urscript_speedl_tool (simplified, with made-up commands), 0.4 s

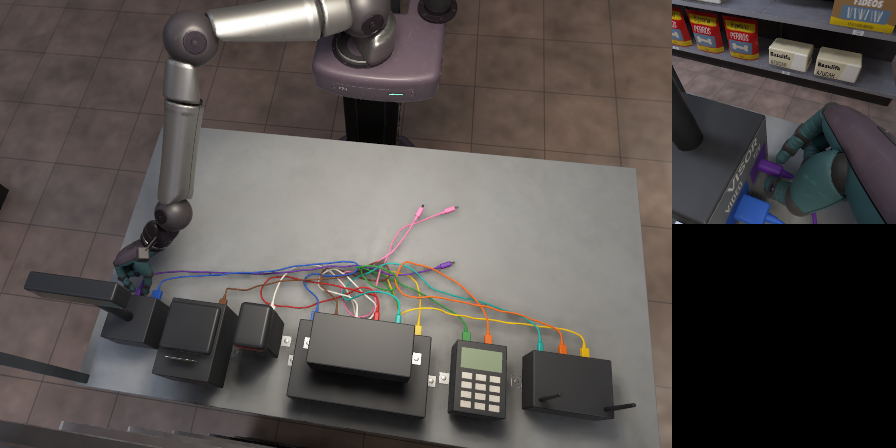R -533 1111 339, -7 83 -55, -99 0 13, 8, tips 17 30 124, 15 61 126, 7 44 64, -10 43 56, -22 41 51. Base. Camera 1950, -6 91 40, 100 7 0

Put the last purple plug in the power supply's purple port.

speedl(in_tool([-0.005, 0.000, -0.029, 0.00, 0.00, 0.00]), a=5)
rq_move(219)
set_thumb([-0.003, 0.008, 0.001])
set_index([0.001, -0.007, 0.004])
set_middle([0.000, 0.001, 0.011])
set_ring([0.000, -0.007, 0.010])
set_little([0.000, 0.001, 0.007])
set_base([0.000, 0.000, 0.000])
